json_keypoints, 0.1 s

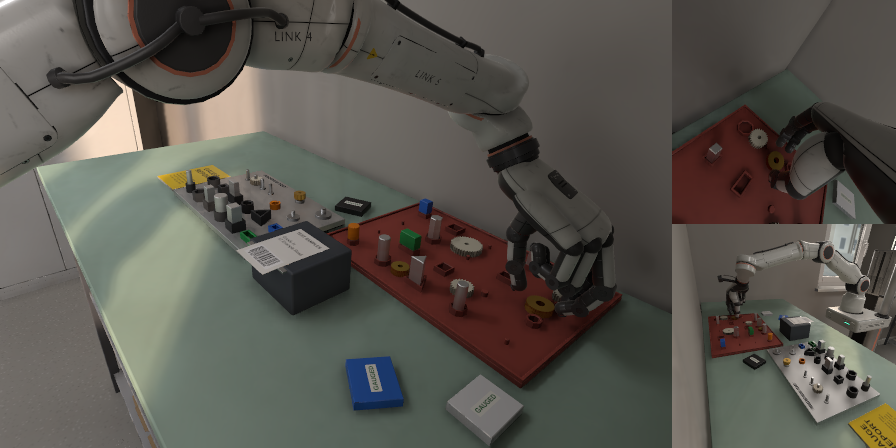R 825 -138 45, 0 0 -100, 15 -99 0, 44, tips 22 33 176, 34 99 178, 9 99 178, -14 57 94, -30 55 84. Base. Camera 278 -319 394, 57 68 -46, 78 -63 3
{"arm": {"points": [824.5, -138.1, 164.9, 819.9, -105.9, 45.0, 829.6, -169.5, 44.8], "thumb": [21.5, 33.4, 176.3], "index": [34.1, 98.9, 177.9], "middle": [8.6, 99.3, 177.9], "ring": [-13.8, 56.9, 94.2], "little": [-30.0, 55.4, 84.4]}, "base": [0.0, 0.0, 0.000]}

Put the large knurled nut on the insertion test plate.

{"arm": {"points": [824.0, -138.2, 151.8, 819.4, -105.7, 31.9, 829.2, -169.8, 31.7], "thumb": [21.6, 33.4, 176.3], "index": [34.1, 99.7, 177.9], "middle": [8.6, 99.7, 177.3], "ring": [-13.8, 57.0, 94.2], "little": [-29.8, 55.3, 83.9]}, "base": [0.3, -0.2, 0.000]}
